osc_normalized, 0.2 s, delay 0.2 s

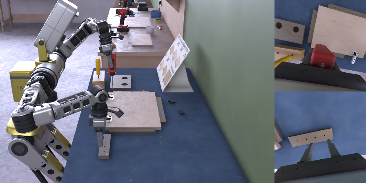R 329 -401 911, 0 0 -100, 0 -100 0, 45. L 365 147 1062, 21 0 -98, -2 -100 0, 42. Base. Camera 419 -1593 1647, 5 92 -40, 100 -5 1

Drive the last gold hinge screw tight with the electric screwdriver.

[0.000, 0.000, 0.000, 0.000, 0.000, 0.000, 0.18, -0.019, -0.003, -0.071, 0.000, 0.000, 0.000, 0.42, 0.000, 0.000, 0.000]
